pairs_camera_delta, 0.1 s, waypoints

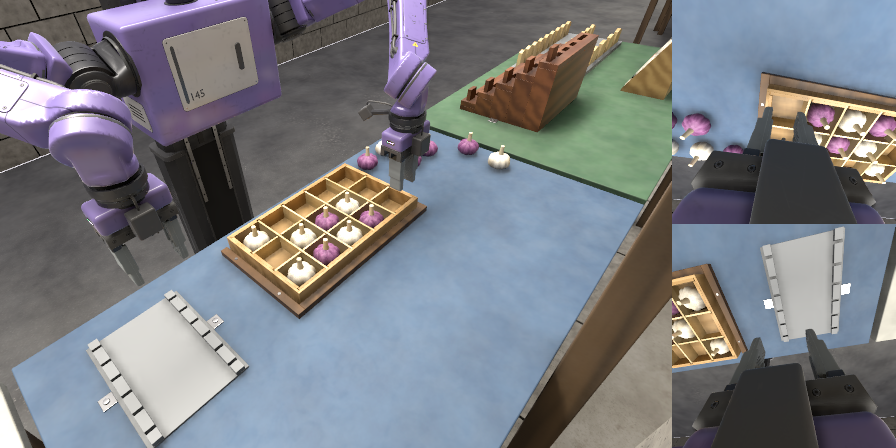R -261 54 579, 5 75 66, -69 50 -52, 60. L 140 -94 832, 5 75 66, -69 50 -52, 32. Base. Camera 582, -5 -75 -66

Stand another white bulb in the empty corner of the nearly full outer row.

R: position x=+0 y=+0 z=+0 rotation rx=+0.3 ry=-0.2 rz=+0.1 | L: position x=+57 y=-27 z=+26 rotation rx=+0.2 ry=+0.1 rz=+0.0 | base forward=+0 left=+0 turn_left=+0.0
